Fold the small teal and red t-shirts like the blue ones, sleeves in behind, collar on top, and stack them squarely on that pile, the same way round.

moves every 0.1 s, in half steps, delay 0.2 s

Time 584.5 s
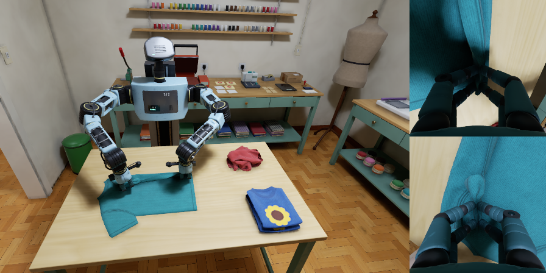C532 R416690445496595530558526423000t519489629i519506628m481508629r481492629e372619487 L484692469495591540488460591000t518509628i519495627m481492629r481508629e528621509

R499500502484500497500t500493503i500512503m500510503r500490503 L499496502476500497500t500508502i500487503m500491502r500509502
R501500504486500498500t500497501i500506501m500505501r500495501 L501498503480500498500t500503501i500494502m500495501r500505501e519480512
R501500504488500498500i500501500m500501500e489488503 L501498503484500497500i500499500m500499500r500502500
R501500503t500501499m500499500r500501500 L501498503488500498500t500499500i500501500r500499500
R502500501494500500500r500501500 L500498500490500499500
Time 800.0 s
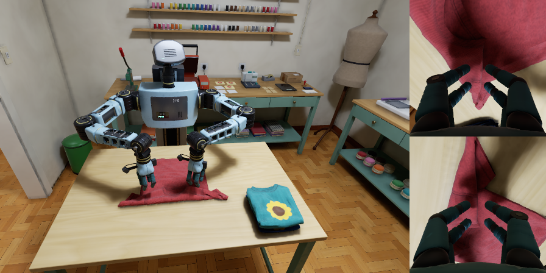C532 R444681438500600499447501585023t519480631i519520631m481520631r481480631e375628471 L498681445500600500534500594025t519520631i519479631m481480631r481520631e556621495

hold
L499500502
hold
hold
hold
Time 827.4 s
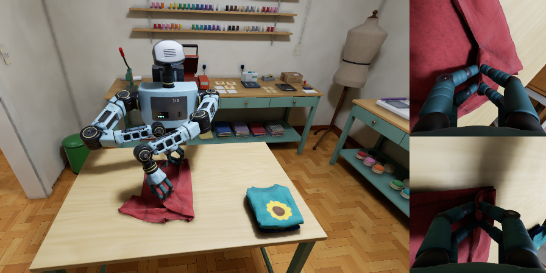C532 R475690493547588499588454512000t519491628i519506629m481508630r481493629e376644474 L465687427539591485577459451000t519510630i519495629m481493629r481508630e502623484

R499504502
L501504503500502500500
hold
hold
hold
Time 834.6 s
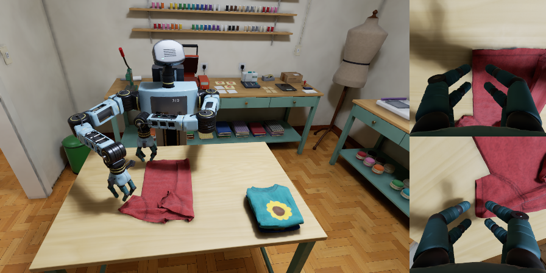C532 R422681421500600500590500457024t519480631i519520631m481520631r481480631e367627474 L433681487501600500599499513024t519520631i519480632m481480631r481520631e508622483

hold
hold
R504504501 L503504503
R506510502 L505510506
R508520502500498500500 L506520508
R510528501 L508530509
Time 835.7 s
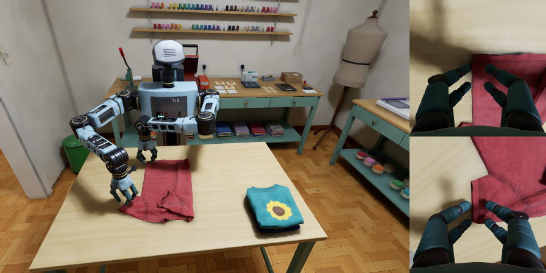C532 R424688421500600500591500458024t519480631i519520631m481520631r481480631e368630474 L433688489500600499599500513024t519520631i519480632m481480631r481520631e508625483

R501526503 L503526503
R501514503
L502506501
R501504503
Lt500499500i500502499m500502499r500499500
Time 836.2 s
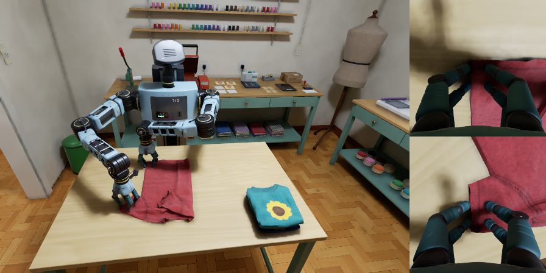C532 R424694421500600500591500459024t519480631i519520631m481520631r481480631e369633474 L433694490500600500599500513024t519520631i519480632m481480631r481520631e508628483

Rt500508497i500487496m500487496r500513496 Lt500494498i500511497m500510497r500491497
Rt500517493i500475489m500474489r500526489 Lt500488496i500519493m500518493r500483494
Rt500523490i500467482m500466482r500534482 Lt500485494i500523490m500522490r500478490
Rt500516493i500477488m500477487r500523487 Lt500490497i500515494m500515494r500485494
Rt500508498i500489495m500486494r500514494 Lt500497499i500505498m500506498r500493498
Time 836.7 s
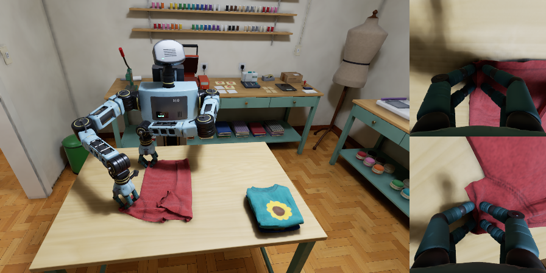C532 R424695421500600500591499459000t519490627i519506626m481508627r481492627e369633474 L433694489500600500599500513005t519512628i519492628m481491628r481510628e508628483

Rt500504500i500494499m500491497r500508497 Lt500499501i500501500m500502500r500497500
Rt500502501i500497500m500494499r500506499 Lt500500501i500500501m500501501r500498501
Rt500501500i500498500m500496499r500504499 Lt500501501i500498501m500499501r500501501
Rt500501500i500499500m500497499r500503499 Lt500505502i500494503m500495502r500505502
Rt500500501i500500501m500498500r500502500 Lt500504503i500491504m500493503r500507503
Rt500501500i500499500m500497499r500503499 Lt500504502i500494502m500495502r500505502
Rt500505498i500492497m500490496r500509496 Lt500498499i500507497m500507498r500494498
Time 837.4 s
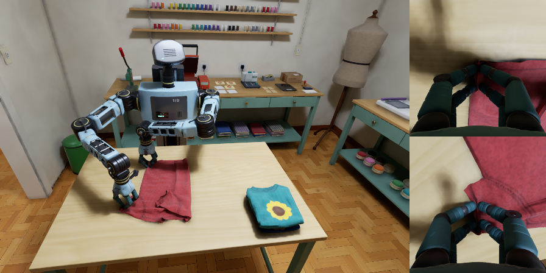C532 R424694421500600500591500459001t519490629i519507628m481509628r481491628e369633474 L433694489500600499599500513005t519512629i519490629m481489629r481510629e508628483

Rt500508497i500489495m500488495r500512495 Lt500491496i500519492m500518492r500483493
Rt500506498i500491496m500489496r500511496 Lt500489495i500522490m500521490r500480491
Rt500505498i500492497m500490496r500510496 L501502503i500515493m500516493r500485493
Rt500507497i500490496m500488495r500512495 Lt500490496i500516491m500518491r500483491
Rt500511495i500484492m500482491r500518491 Lt500486493i500521487m500523486r500478487
Rt500514493i500480488m500478487r500522487 Lt500483491i500526483m500528482r500473483
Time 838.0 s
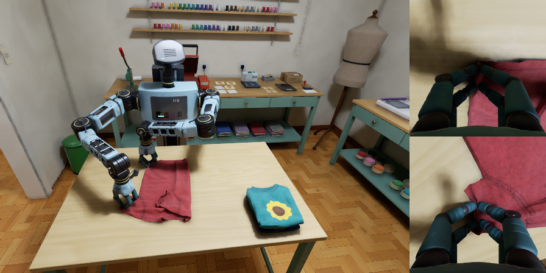C532 R424694421500600500591500459000t518491629i519507628m481508629r481492629e369633474 L433694490500600499599500513000t519510629i519494629m481491629r481507629e508628483

Rt500520488i500471480m500469479r500531479 Lt500479488i500531478m500533477r500468477
Rt500522487i500470478m500468477r500532477 Lt500478488i500532477m500534476
Ri500469477m500467476r500533476 Li500532476m500534475r500467476
Lt500478487
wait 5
R501498503 L501500503
R503494503 L501498503
R506488502499498502500 L503496503
R510480503499496502500 L504492501501500503500
R513470504499492504500 L508488502
R519462506501490504500 L510484503499500504500
R527456506500486506500 L513480504498500506500
R536452507500482508500e533476483 L515478505497500510500
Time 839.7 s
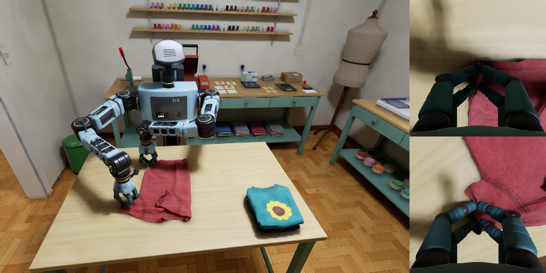C532 R425692421499600500592500460000t518491629i519506628m481508629r481492629e370632473 L433693490499600500599501513000t519510629i519494629m481492629r481507629e509628483

R544450507499476510500e542472480 L520478504497500510500
R549452509498472512500e546472481 L523480505496500511500
R555456511500470513500t500522487 L526482504498500512500
R559460512500468515500 L528482505498500514500
R563464512500464515500 L530484505498500514500
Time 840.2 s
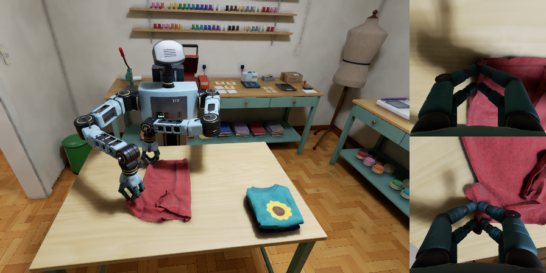C532 R432682422493600499596506474000t518491629i519506628m481508629r481492629e376627470 L437689490494600498599507513000t519510629i519494629m481492629r481507629e515626482

R568468511497462516500 L532486506497500516500
R571474514499460516500 L532490506497500516500
R573480515499460516500 L534492506497500516500
R573488515499460516500 L533494508497500516500
R571494514497460516500 L533496508497500516500
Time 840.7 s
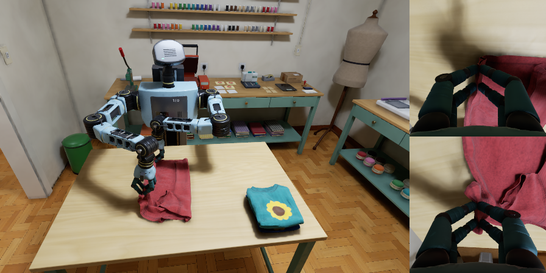C532 R445675424483598495599517499000t518491629i519506628m481508629r481492629e389623467 L442686491483598496598518513000t519510629i519494629m481491629r481507629e527626483

R571500514497460516500 L532500506497500516500
R569504513497460516500 L530502505495500515500
R567512515499462516500 L530506505495498515500e557506524
R563516513498464514500 L529508507495498515500
R559524512498466514500 L525510506498500514500
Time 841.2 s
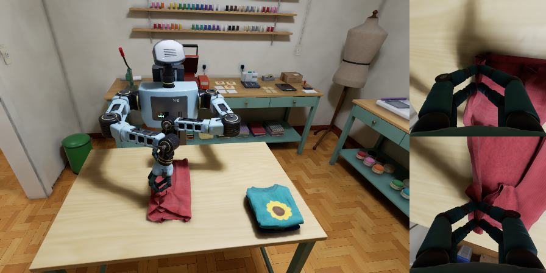C532 R460674426474596489592528527000t518492629i519506628m481508629r481492629e406621466 L449686492471596494595529512000t519510629i519494629m481491629r481507629e540628487

R553528510498468512500 L523512505498500512500
R547534511499472510500 L522514505499500510500
R541536509499476510500 L520514504497500510500
R533536508498480508500 L513516504498500508500
R525536508498484506500e533508515 L511516504498500506500
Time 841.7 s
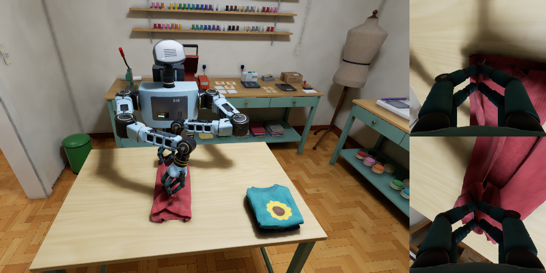C532 R472679428468593481579537548000t518492629i519506628m481508629r481492629e420623469 L454688492462592492591539512000t519510628i519494629m481491629r481507629e551630492

R517530505499488504500e526506512 L506514502499500504500
R510524503499492502500e518510508 L504510501
R506518502e513512506 L501508503499500502500
R501512503
R501506503500498500500
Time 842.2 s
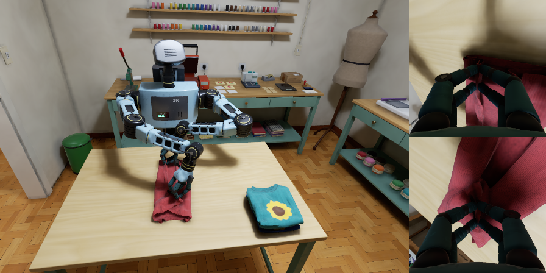C532 R478686428466591477572541556000t518492629i519506628m481508629r481492629e427625472 L457691493458590491589543512000t519510628i519494629m481491629r481507629e555632496

hold
hold
hold
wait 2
R495498503 L496500501
R493498502
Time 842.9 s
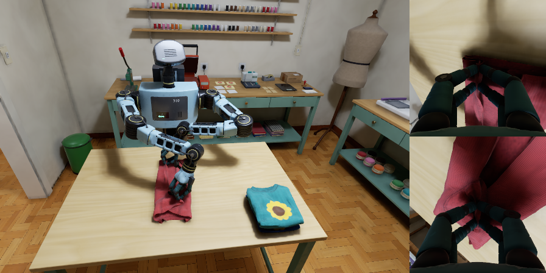C532 R479688429466591476571541557000t518492629i519506628m481508629r481492629e428626473 L457691493457590491589544512000t519510628i519494629m481491629r481507629e556633496

hold
hold
L497500501
hold
hold
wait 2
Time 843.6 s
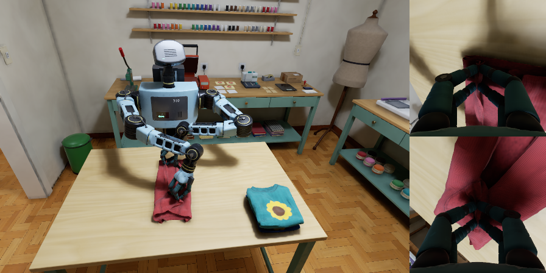C532 R478688429466591476571541557000t518492629i519506628m481508629r481492629e427626472 L457692493457590491589544512000t519510628i519494629m481491629r481507629e555633496

R501502503 L499500502
R503504503i500470478r500532477
R503504503t501520488i500471479m500468478r500531478 L499498502
Rt501518490i500474482m500471481r500528481 Lt500480489i500530479m500532478r500470479
R499498502t501514493i500479487m500476486r500523486 L499496502t500483492i500526484m500528483r500474484
R497496501t500512494i500481489m500479488r500521488 L499496502t500485493i500524486m500526485r500476486
R497494501t500508497i500487494m500484493r500515493 L499496502t500489496i500517491m500519490r500482491
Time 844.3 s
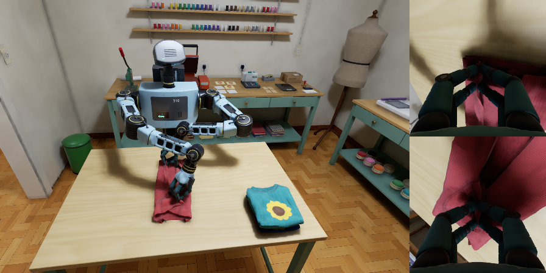C532 R479689429466591476571541557000t518492629i519506628m481508629r481492629e428627473 L457691493457590491589544512000t519510629i519494629m481491630r481507629e556633496

Rt500499501i500499500m500497499r500502499 L497496501t500499500i500502498m500504497r500497498
R497494501t500493502i500508502m500507502r500493502 L497496501t500505502i500492502m500494501r500507502
Rt501490502i500512502m500510502r500490502 L497496501t500509502i500488502m500490501r500511502
Rt501490502i500512502m500511502r500489502 L499496502t500510502i500487502m500489502r500513502
R499494504t500495501i500507501m500506501r500494501 L499494502t500505501i500493501m500493501r500508501
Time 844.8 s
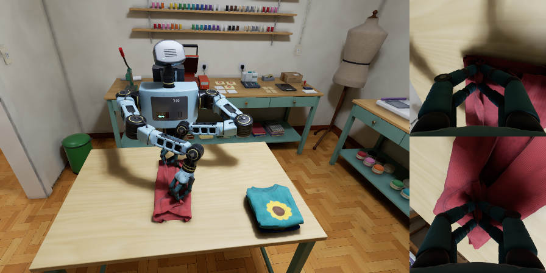C532 R479688429466591476571541557005t518488630i519509629m481510630r481490630e428626473 L457691493457590491589544512005t519512630i519491630m481490630r481509630e556632496

R499484502t500499500 L501484503t500501500m500498500r500503500
R501472503 L501472503
R505456504 L505456504r500499500
R507446504 L507448504
R505456504 L505458504
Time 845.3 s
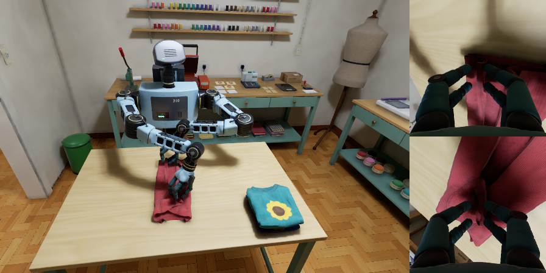C532 R479685429466591476571541557020t519482631i519518631m481518631r481482631e428625473 L457688493457590491589544512021t519519631i519481631m481482631r481519631e556631496

hold
hold
hold
hold
hold
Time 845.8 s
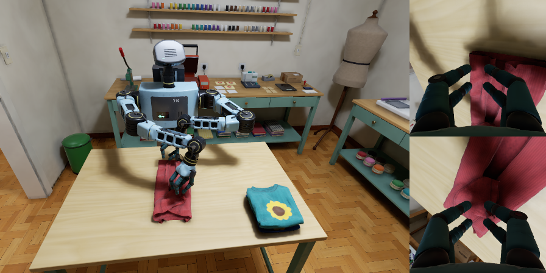C532 R480679429466591476571541558020t519482631i519518631m481518631r481482631e429622473 L458681493457590491589544512021t519518631i519481631m481482631r481518631e558628497

hold
R495498503t500496500i500504500m500504500r500496500 L499498502500502500500t500504500i500497500m500496500r500504500
R493496502501498498500 L502498501498504499500
R487494502503496497500 L508496500497508497500i500497500
R480490504506494495500 L512496502497512495500
R470488507506490494500 L518494503497518491500
R463486509509488492500 L522492505495522488500
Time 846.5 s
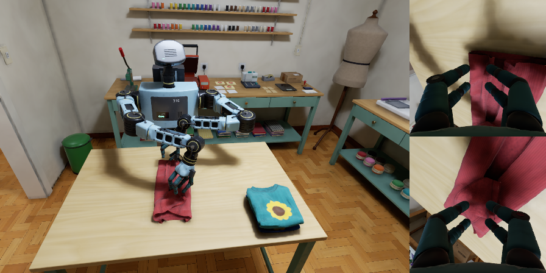C532 R479678429467592477570540559027t519478631i519522631m481522631r481478631e427622472 L459681493458590491590543509027t519522631i519479631m481478631r481522631e558627497

R456484513512484489500 L528490505494528486500
R452482519514482488500 L530490503494532486500e514472509
R449482524515480486500e414490481 L534490504493538483500e510478507
R447482527515478486500 L534492504493540483500e506476506
R447484534517478486500 L534492506491542481500
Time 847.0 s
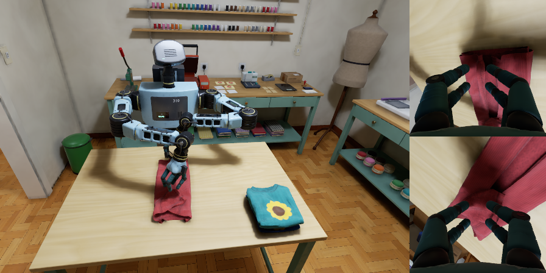C532 R472675431476595480566531569028t519478631i519522631m481522631r481478631e414621468 L465679493464593495593536490028t519522631i519478631m481478631r481522631e560624498

R451486537517478486500 L532494506491540481500
R454490540517478486500 L530494505491540481500
R459494544517476486500 L530494505491540481500
R461496551514474488500 L525496506491542481500
R464500560511470491500 L523498507491542481500
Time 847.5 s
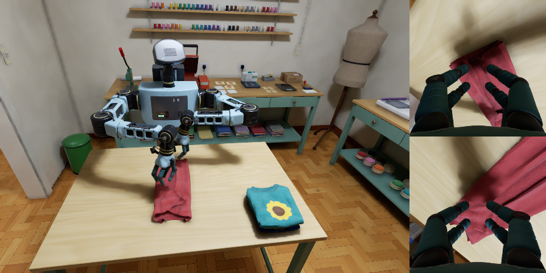C532 R462673439489599488556516581028t519478631i519522631m481522631r481478631e396620466 L472678494475597498590522461028t519522631i519478631m481478631r481522631e562619500

R466502569509470492500 L519498506492544485500
R465502577508468494500 L517500505493544487500
R467504586508468494500 L517500507494544492500
R467504592508468494500 L516502509494546494500
R468506595506468494500 L515504511493546496500
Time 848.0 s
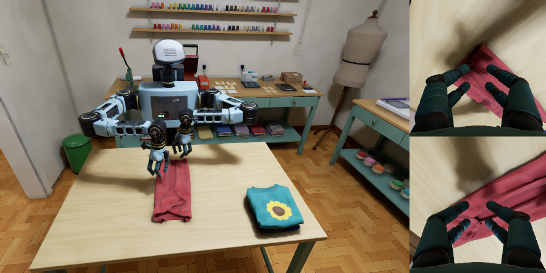C532 R455673452498600493538507592028t519478631i519522631m481522631r481478631e382622468 L477678495486599498575510434028t519522631i519478631m481478631r481522631e561617499

R470506595506468494500 L513506512495548496500
R473508592506468494500 L512506514495548496500
R477508587508468494500 L510506514495548496500e503496505
R483508581508470494500e471504512 L508508513495546496500
R487510574506472494500 L507508513495546496500
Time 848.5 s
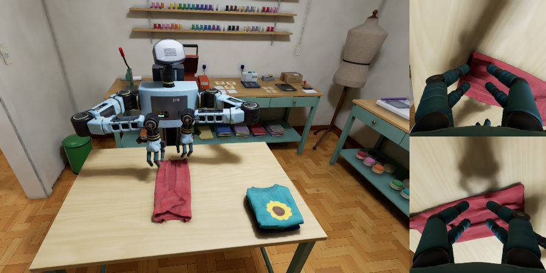C532 R449674471504600497516503599028t519478631i519522631m481522631r481478631e371625472 L480679497488599499548505412028t519522631i519478631m481478631r481522631e563617501

R494512567504476495500 L505508510495546496500
R499516563501480496500 L502508507495542496500
R505520558501482498500 L501508504497530497500
R507522552501484498500 L499506504
R509522545501486498500 L499506504
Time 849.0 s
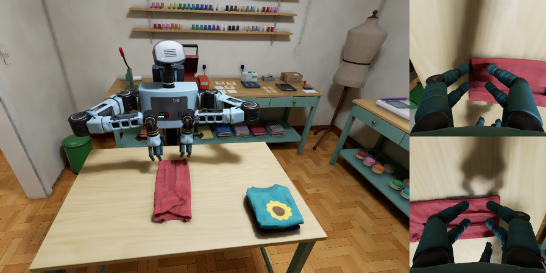C532 R447677486508600500498500600028t519478631i519522631m481522631r481478631e367626474 L482681499490600499517501401028t519522631i519478631m481478631r481522631e563617501

R511520539501488498500 L499506504
R511516533501490498500
R509512524
R505508516500496500500 L499502502
R503506511500496500500
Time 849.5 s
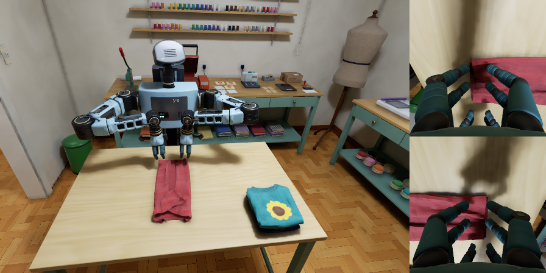C532 R449681494509600501489500599028t519478631i519522631m481522631r481478631e371629473 L482682499491600499513500401028t519522631i519478631m481478631r481522631e562618500

R502504507
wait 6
R502498501
hold
hold
R499500502
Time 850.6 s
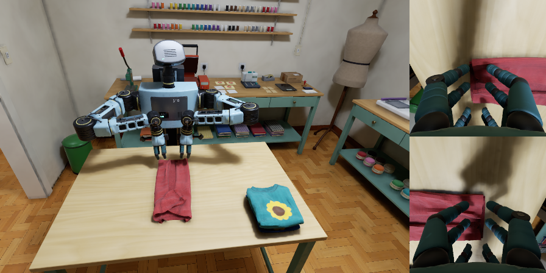C532 R450682496509600502487500599028t519478631i519522631m481522631r481478631e372630472 L482682499491600499513500401028t519522631i519478631m481478631r481522631e562618500

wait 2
R501504503 L499504504
R503510503 L497510503
R505520506499500497500 L492520504499500502500
R505528506 L491528501
R505534506 L491534501499500504500
